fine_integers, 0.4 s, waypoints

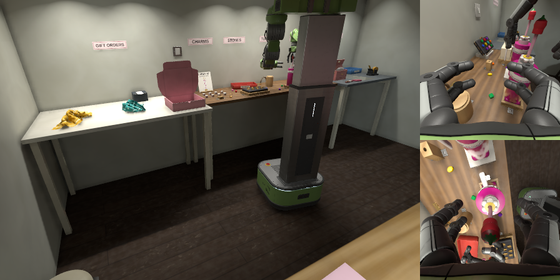R 677 -336 1058, 0 -5 -100, -100 -1 0, 95, tips 19 -56 147, 18 55 147, -18 56 146, -18 -55 147. L 725 -205 1033, 51 -85 -14, -86 -51 0, 54, tips 18 35 135, 18 -34 135, -18 -35 134, -18 35 134. Base. Camera -1449 1003 1319, 89 -19 -42, -23 -97 -3
67674,-33613,105776,22023,-21850,543,9516,1859,-5572,14657,1842,5543,14687,-1842,5554,14635,-1842,-5526,14668,72538,-20483,103256,17240,-9750,14938,5351,1843,3503,13473,1842,-3448,13464,-1842,-3466,13435,-1842,3481,13446,0,0,0

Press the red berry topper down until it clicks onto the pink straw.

67671,-33555,104454,21811,-22521,98,9544,1857,-5589,14654,1842,5578,14682,-1842,5589,14631,-1842,-5560,14664,72532,-20466,103267,17236,-9752,14939,5350,1843,3503,13473,1842,-3447,13464,-1842,-3464,13435,-1842,3481,13446,16,25,-5
